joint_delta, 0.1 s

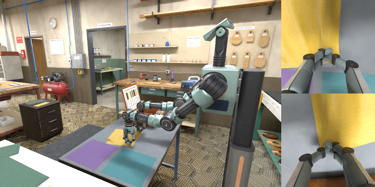R joints 38 -13 50 -8 -86 8, 607 -103 816, 3 5 -100, 100 0 3, 0, tips 0 -3 144, 12 1 146, -12 3 145. L joints 36 -13 53 -7 -88 8, 599 101 816, 3 -7 -100, -100 -1 -3, 0, tips 0 5 143, 12 2 145, -12 -3 145. Torso joints 766. Base. Camera 70 1010 1458, 42 -88 -24, -90 -43 0

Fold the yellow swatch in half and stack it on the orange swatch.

R482501522501487496500t500508496i500490495m500493497 L501500498500501500500t500492496i500506497m500505497
